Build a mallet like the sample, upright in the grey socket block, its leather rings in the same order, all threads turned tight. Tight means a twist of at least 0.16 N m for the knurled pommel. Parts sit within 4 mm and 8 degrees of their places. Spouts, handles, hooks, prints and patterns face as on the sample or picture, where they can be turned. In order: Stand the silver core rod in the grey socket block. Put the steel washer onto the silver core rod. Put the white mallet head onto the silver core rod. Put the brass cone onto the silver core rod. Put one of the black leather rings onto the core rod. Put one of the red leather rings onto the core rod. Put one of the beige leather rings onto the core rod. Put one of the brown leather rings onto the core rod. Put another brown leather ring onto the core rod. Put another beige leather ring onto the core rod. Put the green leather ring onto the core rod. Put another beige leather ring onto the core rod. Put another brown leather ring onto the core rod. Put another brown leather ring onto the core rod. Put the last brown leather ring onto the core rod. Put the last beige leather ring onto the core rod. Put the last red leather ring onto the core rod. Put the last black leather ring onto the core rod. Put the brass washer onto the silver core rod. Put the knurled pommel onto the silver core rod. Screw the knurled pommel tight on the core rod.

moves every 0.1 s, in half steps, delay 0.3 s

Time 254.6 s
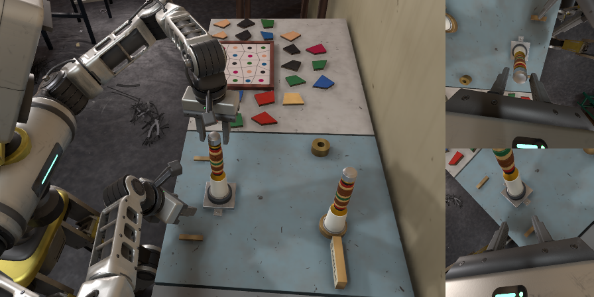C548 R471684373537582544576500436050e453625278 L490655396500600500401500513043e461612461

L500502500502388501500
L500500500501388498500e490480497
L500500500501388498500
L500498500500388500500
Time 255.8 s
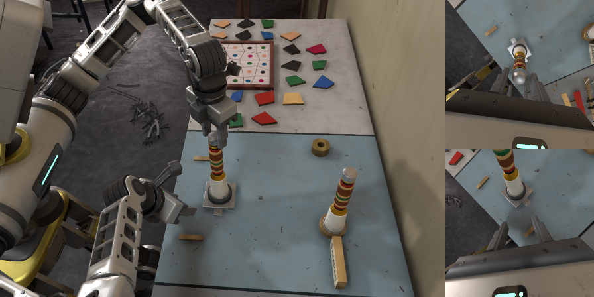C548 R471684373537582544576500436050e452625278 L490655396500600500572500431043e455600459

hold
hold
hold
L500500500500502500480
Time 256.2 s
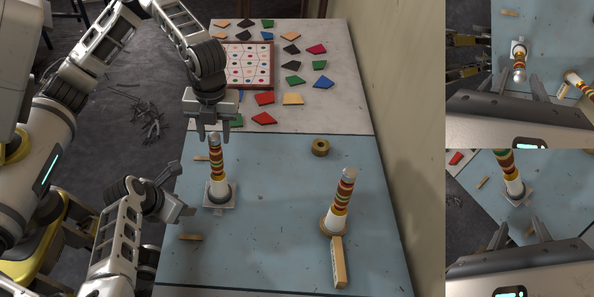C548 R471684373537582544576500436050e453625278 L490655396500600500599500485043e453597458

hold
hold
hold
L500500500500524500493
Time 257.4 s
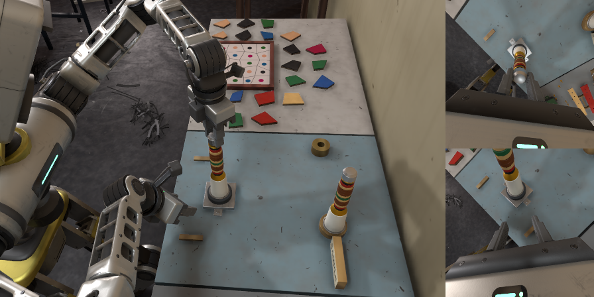C548 R471684373537582544576500436050e453625278 L490655396500600500546500411028e455601459

L500502500500610500500
L500502500501610498500
L500502500500610500500
L500502500500610500500e506514501
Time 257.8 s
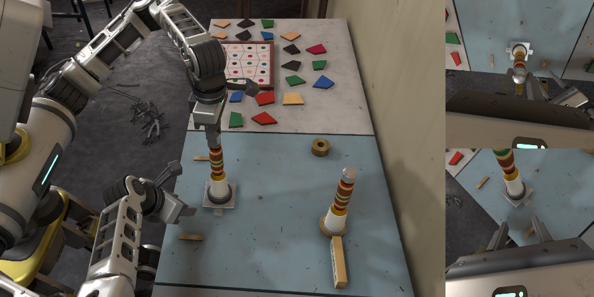C548 R471684373537582544576500436050e453625278 L490655396500600500467500406028e458606460

L500502500500608500500
L500502500500608500500
L502502501500610500500
L500502500500610500500e505514503
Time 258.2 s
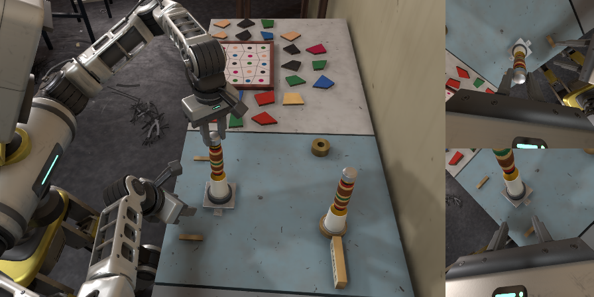C548 R471684373537582544576500436050e453625278 L490655396500600500408500460028e459609461

L500502500498610499500
L500502500498610499500
L502502501500610500500e504512500
L501502498500608500500
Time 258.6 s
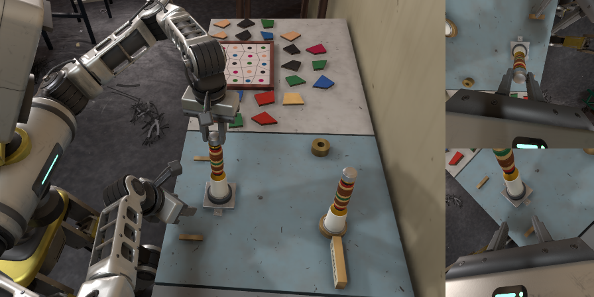C548 R471684373537582544576500436050e452625278 L490655396500600500408500539028e461613461

L501502498500608500500
L500502500500610500500
L500502500498610499500e504514500
L500502500498610499500
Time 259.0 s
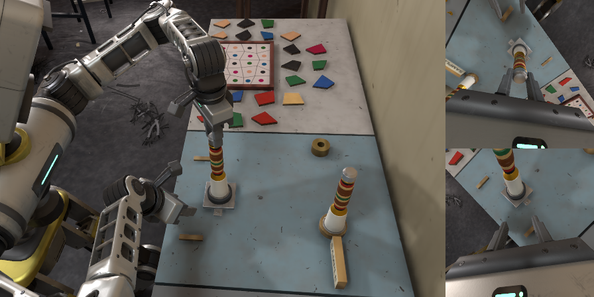C548 R471684373537582544576500436050e453625278 L490655396500600500475500597028e463617461

L501502498500610500500
L501502498500586500500e504506497
L501502498500542500500
hold
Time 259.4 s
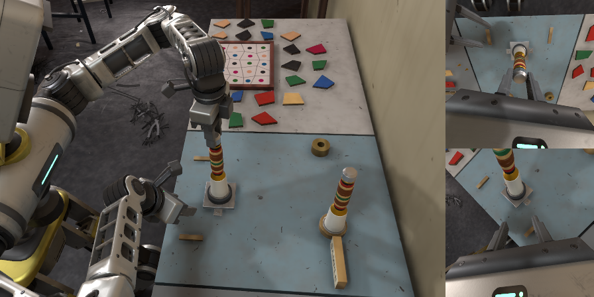C548 R471684373537582544576500436050e453625278 L490655396500600500544500590028e463619461

hold
L500502500500500500515
hold
hold
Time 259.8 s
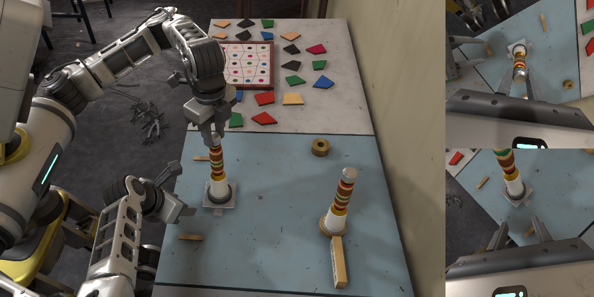C548 R471684373537582544576500436050e453625278 L490655396500600500568500573028e464620460

hold
L500498500498490499500
L500498500498452499500
L500500500500412500500
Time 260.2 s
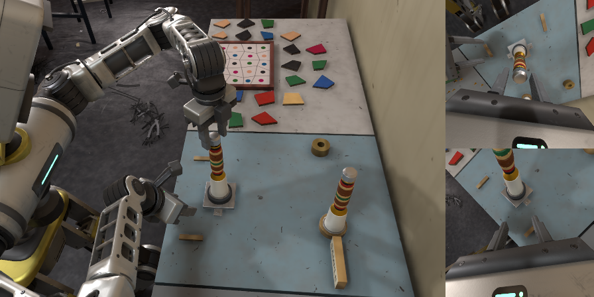C548 R471684373537582544576500436050e453625278 L490655396500600500568499573043e464620460

L500500500500394500500
L500500500500390500500e493482501
L500500500499388502500
L500498500499388502500
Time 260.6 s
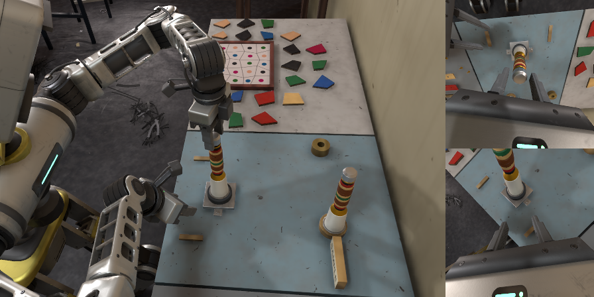C548 R471684373537582544576500436050e453625278 L490655396501600500531500595043e463619461

L500500500500390500500
L500500500500390500500e493482501
L500500500500388500500
L500500500500388500500
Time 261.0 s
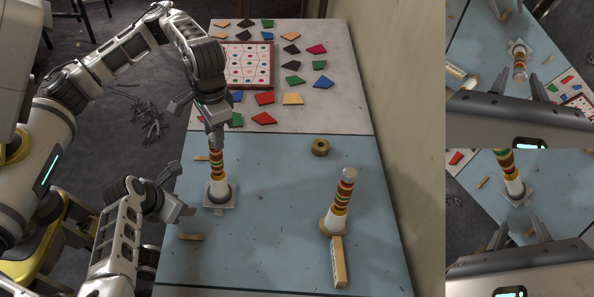C548 R471684373537582544576500436050e452625278 L490655396500600500450500587043e462616461

L500500500500390500500
L500500500500390500500e493484501
L500500500500388500500
L500500500500388500500
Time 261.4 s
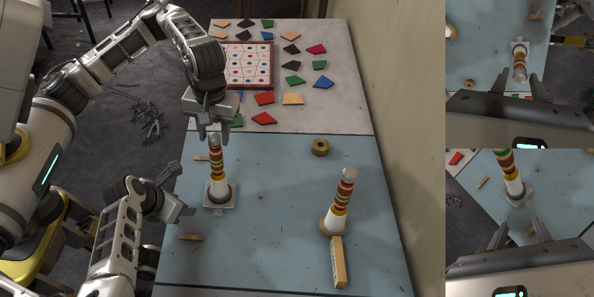C548 R471684373537582544576500436050e452625278 L490655396500600500401500512043e461612461

L500500500500390500500e492482498
L500500500500390500500
L500500500500388500500
L500500500500388500500e490480497
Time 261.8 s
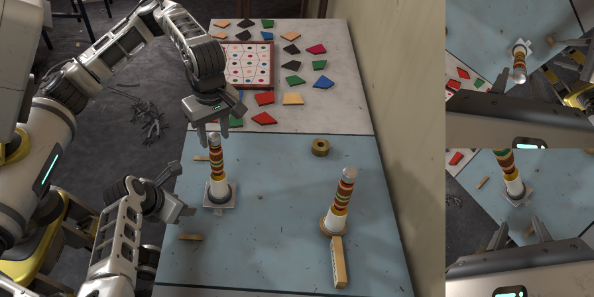C548 R471684373537582544576500436050e453625278 L490655396500600500418500443043e460610461

L500500500500390500500
L500500500500390500500
L500500500500388500500
L501498498500388500500e489476495
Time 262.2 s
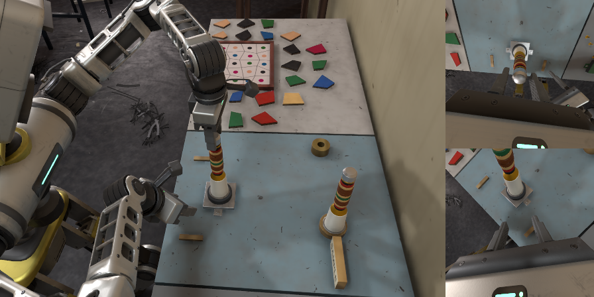C548 R471684373537582544576500436050e453625278 L490655396500600500487500401043e458606461

L500500500500390500500
L500500500500390500500
L500500500500388500500
L500500500500396500500e487476491
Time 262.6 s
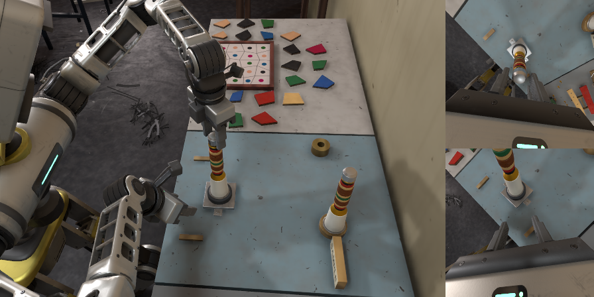C548 R471684373537582544576500436050e453625278 L490655396500600500564500423043e456602460

L500500500500436500500
L500498500500476500500
hold
hold
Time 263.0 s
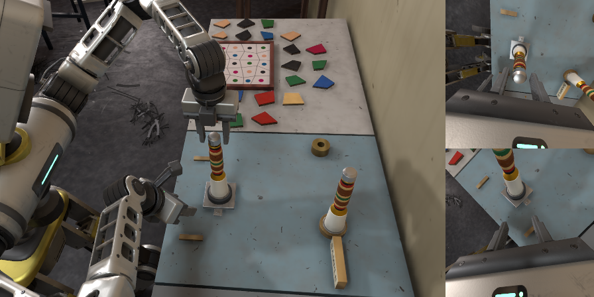C548 R471684373537582544576500436050e453625278 L490655396501600500599499489043e453597458

L500500500500502500481
hold
hold
L500500500500500500494
